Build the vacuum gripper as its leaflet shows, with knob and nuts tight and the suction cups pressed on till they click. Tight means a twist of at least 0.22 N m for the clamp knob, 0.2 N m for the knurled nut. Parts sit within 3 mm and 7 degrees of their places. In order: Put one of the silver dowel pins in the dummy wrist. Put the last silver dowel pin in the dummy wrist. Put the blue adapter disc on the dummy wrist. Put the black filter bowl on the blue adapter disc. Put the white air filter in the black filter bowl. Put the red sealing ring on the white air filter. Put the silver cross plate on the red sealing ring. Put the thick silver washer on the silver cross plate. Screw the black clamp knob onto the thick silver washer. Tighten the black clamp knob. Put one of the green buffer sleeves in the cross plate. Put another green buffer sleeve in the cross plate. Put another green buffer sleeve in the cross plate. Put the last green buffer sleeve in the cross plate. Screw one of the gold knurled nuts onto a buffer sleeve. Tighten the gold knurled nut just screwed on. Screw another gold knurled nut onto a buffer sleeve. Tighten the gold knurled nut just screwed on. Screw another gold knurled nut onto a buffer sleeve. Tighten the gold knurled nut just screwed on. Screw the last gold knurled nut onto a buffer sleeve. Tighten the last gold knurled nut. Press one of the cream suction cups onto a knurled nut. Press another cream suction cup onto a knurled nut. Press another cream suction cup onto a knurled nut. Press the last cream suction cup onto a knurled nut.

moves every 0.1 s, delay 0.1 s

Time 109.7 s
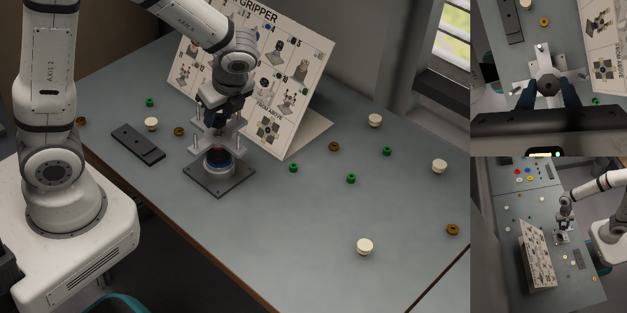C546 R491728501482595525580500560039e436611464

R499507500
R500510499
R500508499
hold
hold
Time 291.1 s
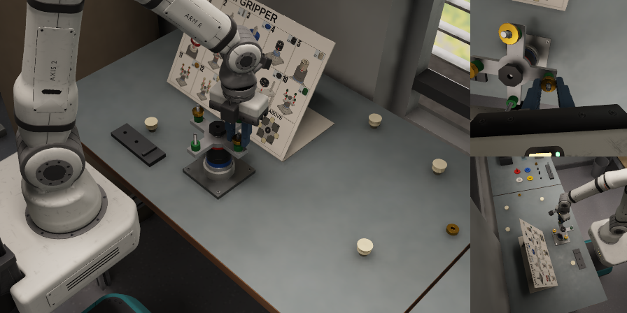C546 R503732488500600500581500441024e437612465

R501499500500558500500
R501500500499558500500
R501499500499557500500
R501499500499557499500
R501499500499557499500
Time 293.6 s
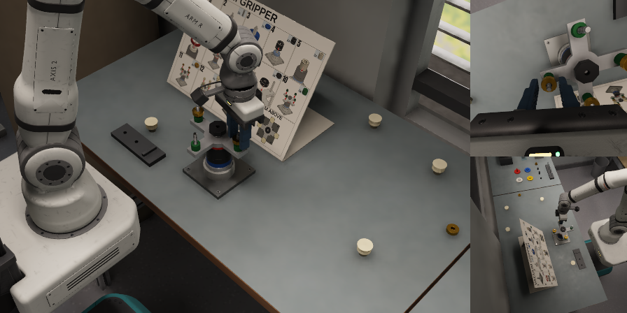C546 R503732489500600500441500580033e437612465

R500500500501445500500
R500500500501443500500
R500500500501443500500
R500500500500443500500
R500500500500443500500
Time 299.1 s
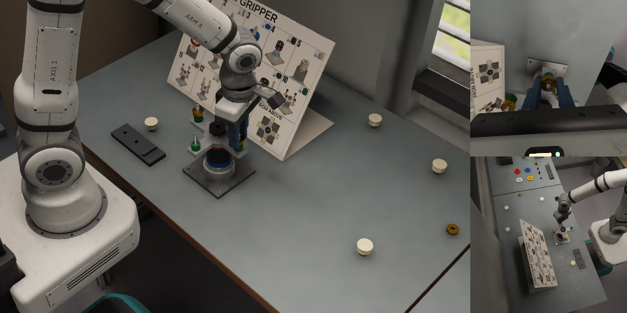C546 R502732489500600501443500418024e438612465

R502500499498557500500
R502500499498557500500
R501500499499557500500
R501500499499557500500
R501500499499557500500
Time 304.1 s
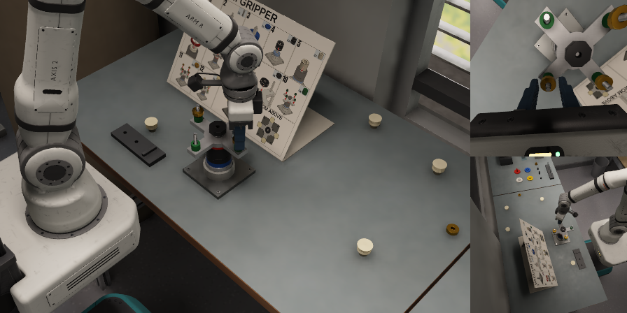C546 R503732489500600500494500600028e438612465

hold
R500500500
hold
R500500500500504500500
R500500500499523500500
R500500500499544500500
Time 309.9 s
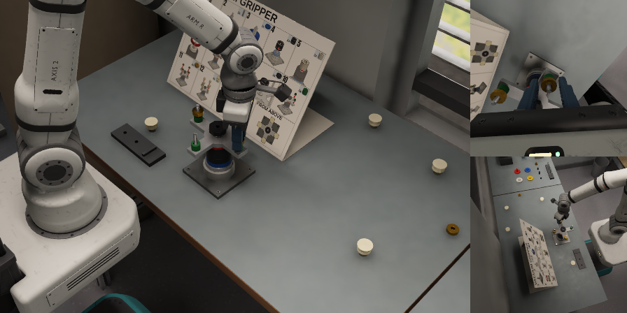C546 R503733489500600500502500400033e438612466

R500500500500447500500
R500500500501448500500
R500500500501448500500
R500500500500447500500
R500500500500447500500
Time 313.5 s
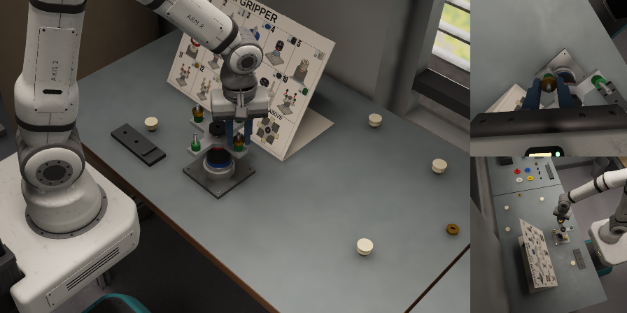C546 R503733488500600500400500491025e438612466

hold
R501500501500511500500
R501500501500520500500
R501500500500516500500
hold
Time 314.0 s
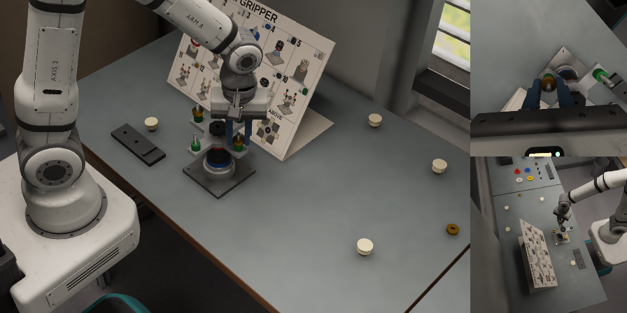C546 R503733489500600500400500505025e438612466

hold
R501500500500512500500
R501500500500521500500
R501500500500517500500
hold
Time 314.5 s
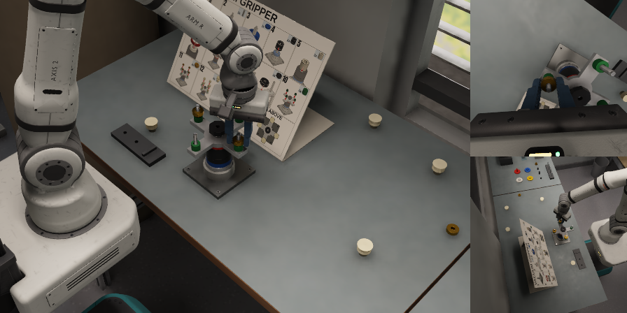C546 R503733489500600500403500525025e438612466

hold
hold
R501500500500511500500
R501500500499519500500
R501500500499515500500
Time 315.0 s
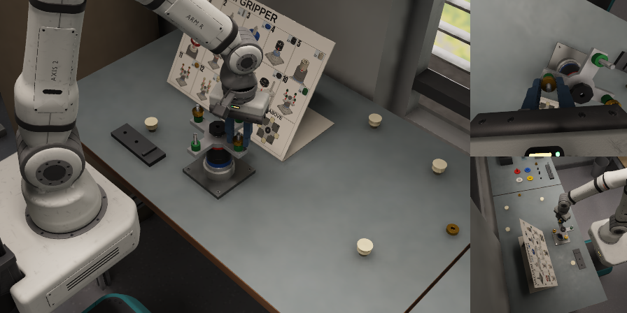C546 R503733489500600500408500540025e438612466

R501500500500507500500
hold
hold
R501500499500500500510
R501500500500500500509
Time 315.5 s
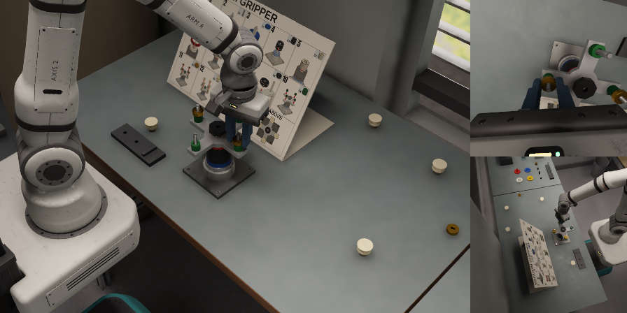C546 R503733489500600500412500548024e438612466

hold
hold
hold
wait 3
R499500499
hold
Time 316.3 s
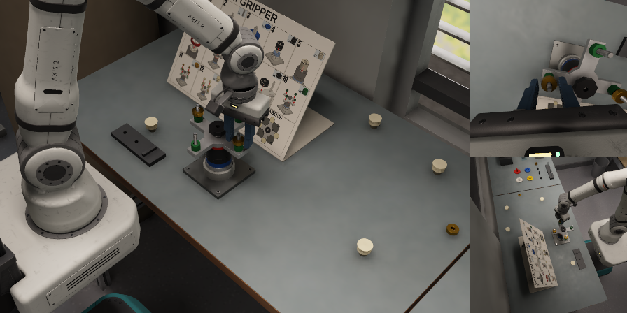C546 R503733489500600500412500548033e438612466

hold
hold
R500485500
R502472500500499500511
R511469497500494500500
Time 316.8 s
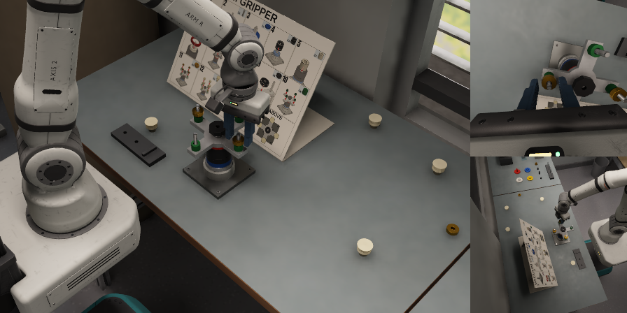C546 R503727488500600500412500547033e435611464

R521477493499489500500
R531492491498484501500
R534504490498482501500
R535511489498481501500
R535512489498481500500
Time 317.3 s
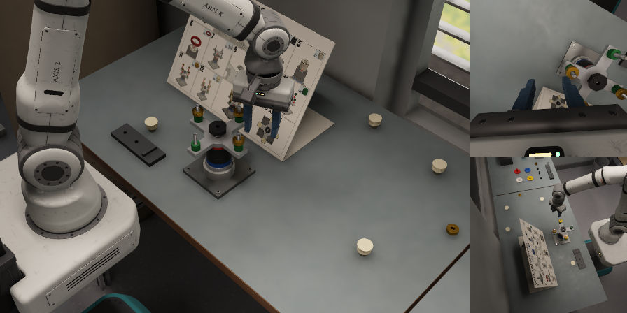C546 R518724484499600497402500522044e444614465

R535513489499481500500
R535513489499481500500
R536512489498481499500
R536512490498481499500
R535512490498481499500
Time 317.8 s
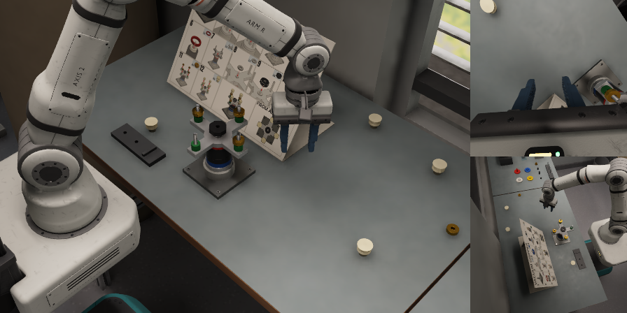C546 R535729479500600494400500491044e457619467

R536512489498481499500
R536512489498481499500
R535512490499481499500
R535512490499481499500
R536512489498481498500
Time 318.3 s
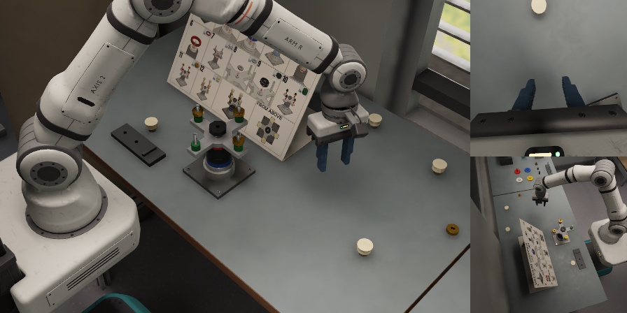C546 R555736473504600492411500454044e475630467

R536512489498481498500
R536512490499481498500
R536512490499481498500
R536512490499481498500
R536512491499481498500
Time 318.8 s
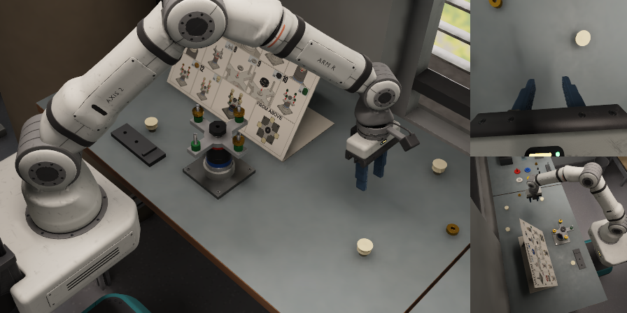C546 R574743468510599491432500427044e487641465

R536512490499482498500
R535513490499482498500
R535512490499481498500
R536512490499481498500
R536512490499481497500
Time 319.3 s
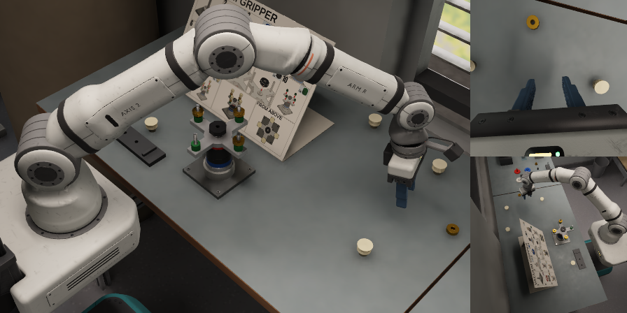C546 R593749463515599493461500408044e499655462

R536513491500481497500
R536512491500481498500
R535513491500482498500
R531515491500483498500
R523516494500487498500
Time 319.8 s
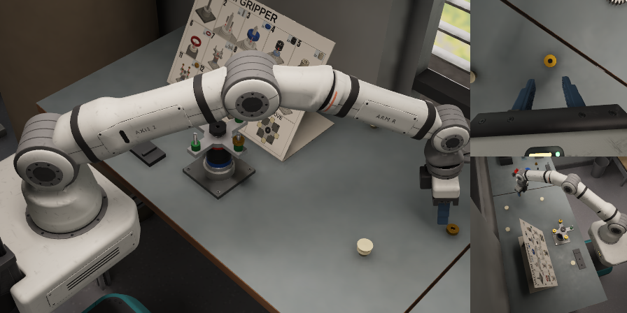C546 R611756458519598499493500400044e509676459

R515516496500492498500
R507511499
hold
hold
hold
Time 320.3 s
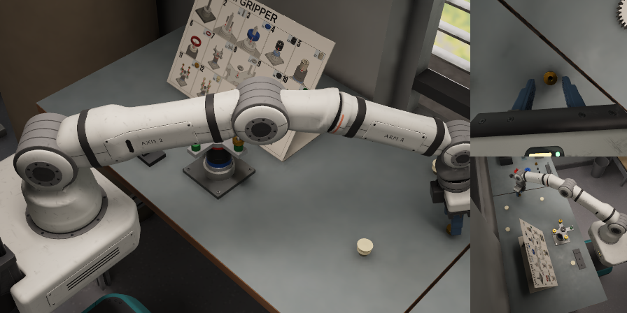C546 R615761457521598500500500400044e512684458

R503505498
R505511497
R504514497
R502512499
R501506500
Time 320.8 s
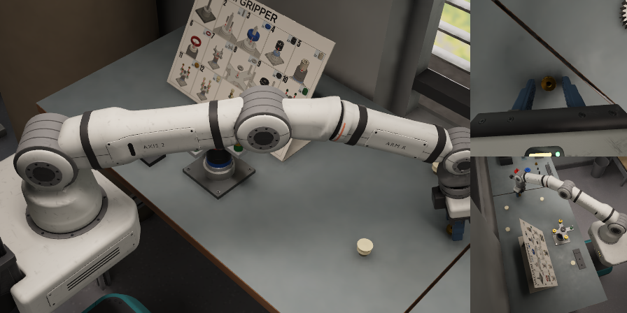C546 R616765456521598500500500400044e513689457

hold
hold
R500499500500500500469
hold
hold
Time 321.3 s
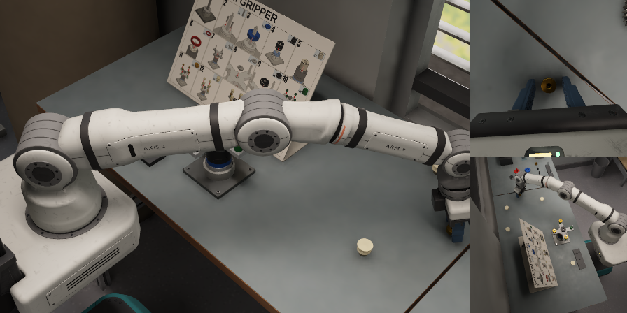C546 R617766457521598500500500400038e513691457

R500500500
hold
hold
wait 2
R500495500
R498489501500499500500
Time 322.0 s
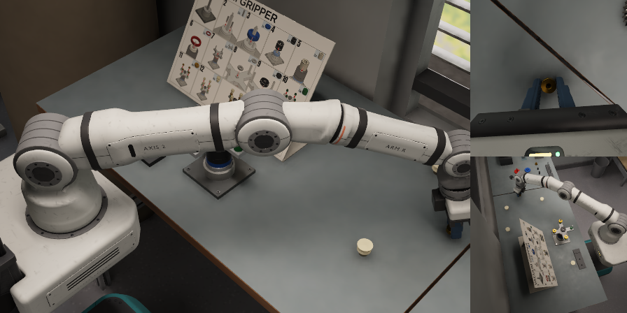C546 R617765457521598500500500400025e513691457

R489481503500496500500
R477477506500491500500
R463475509500487500500
R452478512500483500500
R448480513500482500500
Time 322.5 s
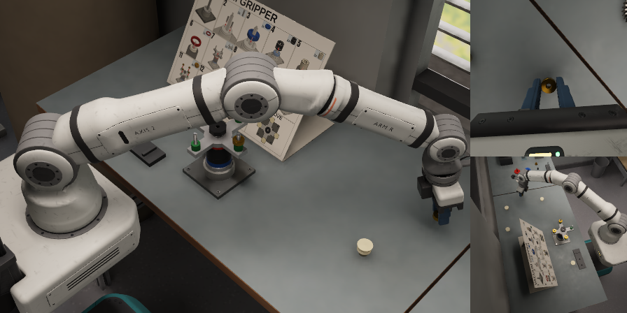C546 R603755460521598504518500402025e504664458

R447481513500481501500
R447481513500481502500
R447481513500481501500
R447481514501481501500
R447482514501481501500
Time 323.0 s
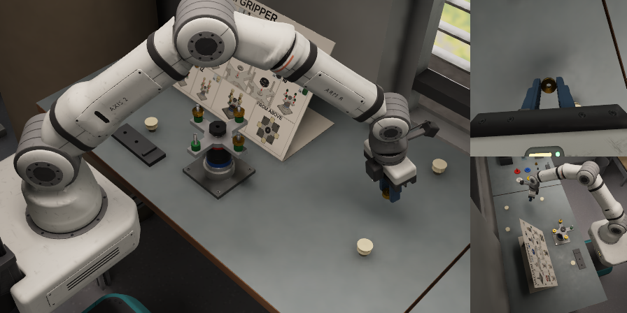C546 R578746466519598509546499411025e490643459

R448482513500481501500
R448482513500481501500
R447481513500481501500
R447481513500481501500
R448481514500481501500
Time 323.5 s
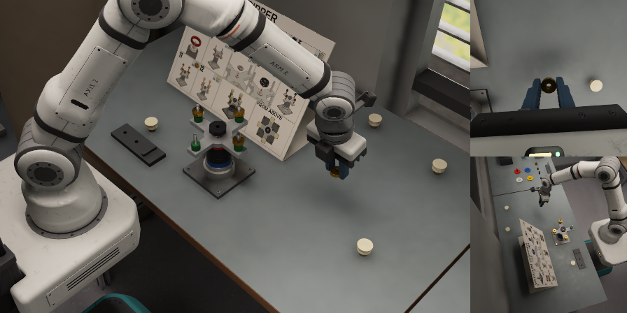C546 R551737473515598515573499432025e470626460

R448481514500481501500
R448481513500481501500
R447481513501481501500
R447481513501481501500
R448481513500481501500
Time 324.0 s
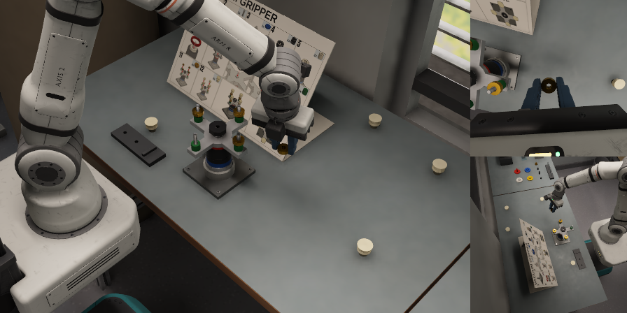C546 R523727479509598519592499460025e447614461

R448481513500481501500
R448482513500481501500
R447482513500481501500
R448485513500481501500
R451495512500482501500
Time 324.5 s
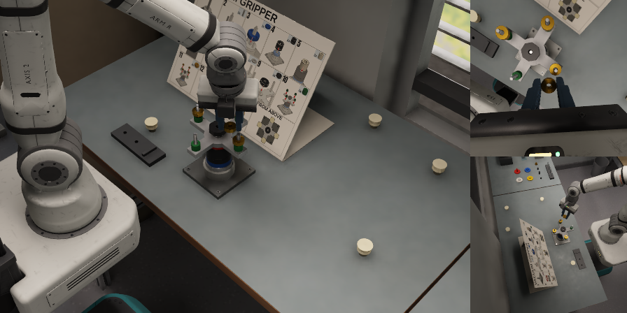C546 R493717486502598520600499496025e417609458

R457507511500484501500
R472516507501490501500
R486519503501495501500
R496513501
hold
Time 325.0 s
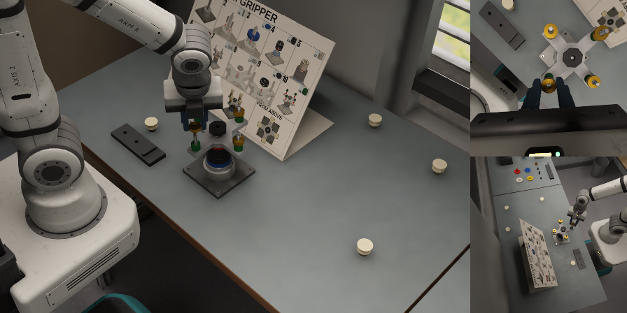C546 R480724489497598521599500513025e411609456

hold
hold
R501500500
hold
R501500500
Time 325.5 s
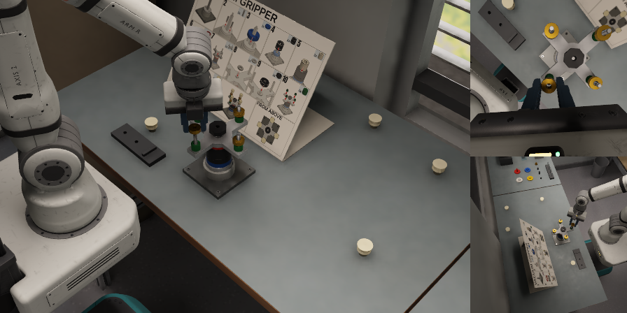C546 R480724490498598521599500513025e412609456

hold
R501500500
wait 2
R500501500
R499502500
R499504500
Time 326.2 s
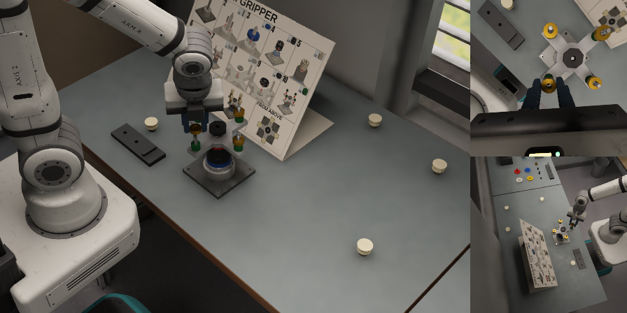C546 R480724490498598521599500513025e412609457

R499506500
R500505500
hold
hold
hold
hold
